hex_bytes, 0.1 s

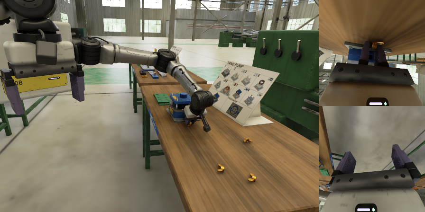R -203 125 349, 0 100 0, -72 0 -70, 94. L 161 414 889, -16 82 55, -96 1 -29, 16. Camera 1256, 1 36 93, 100 -2 0

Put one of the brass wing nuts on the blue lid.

800800800800800800000800800800800800800FFF
